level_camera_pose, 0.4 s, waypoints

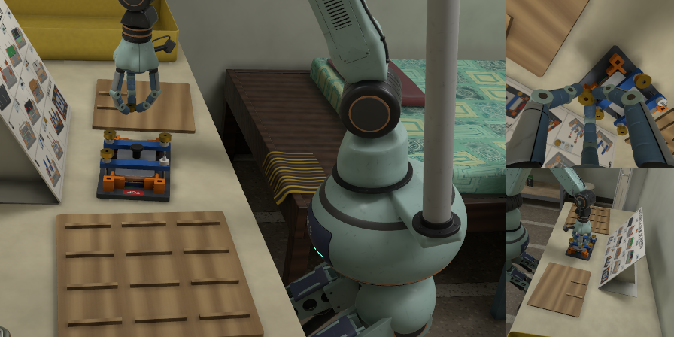R -172 734 1597, -1 100 1, 28 1 -96, 19, tips 0 -20 146, 11 6 143, -17 11 146. Base. Camera 837, 5 47 88, 99 -11 0
R457684649499600501528501404019t500500500i500500500m500500500 B500500500

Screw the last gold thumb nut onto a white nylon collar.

R470683626500600500587500450004t500509496i497498499m507491496
